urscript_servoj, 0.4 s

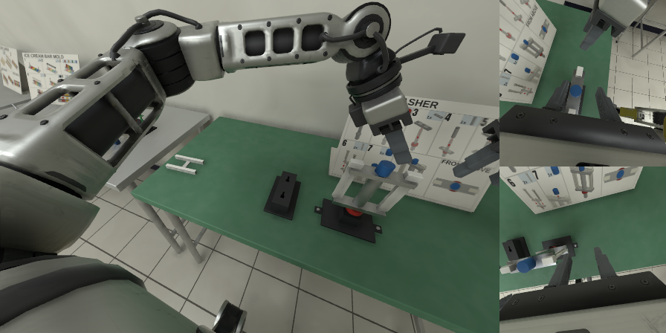R joints 133 53 -123 106 -76 76 44, 472 -261 245, 26 1 -96, 3 -100 -1, 42. L joints 104 14 -90 83 -63 57 -23, 458 -120 271, 2 -65 -76, -100 -2 -1, 51. Torso joints 378. Base. Head 24 43. Camera 116 33 456, 67 29 -68, 40 -92 0
servoj([2.3186, 0.9328, -2.1469, 1.8415, -1.3329, 1.3184, 0.7730]) # right
rq_move(157) # right
servoj([1.8119, 0.2500, -1.5722, 1.4539, -1.0948, 0.9900, -0.4006]) # left
rq_move(138) # left
set_torso([0.378])
set_base([0.000, 0.000, 0.0000])
set_head([0.4131, 0.7489])

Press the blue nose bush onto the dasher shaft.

servoj([1.8923, 0.4032, -1.5387, 1.6862, -1.0785, 1.0056, -0.2833]) # left
set_base([0.000, 0.000, 0.0003])
set_head([0.4104, 0.7494])
